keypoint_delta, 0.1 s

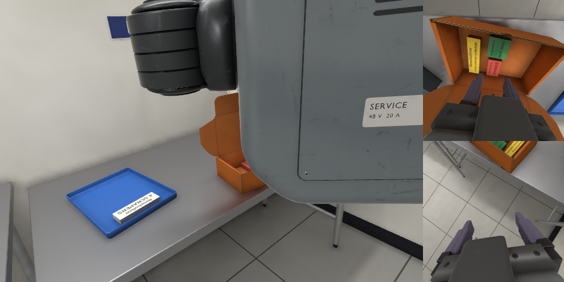R 463 328 716, -49 87 9, 17 0 98, 94. L 141 367 858, -13 96 25, -88 0 -48, 46. Base. Camera 490, -3 36 93, 100 9 0

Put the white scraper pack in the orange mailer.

R500500500 L454499471473498488529500511 B500500500
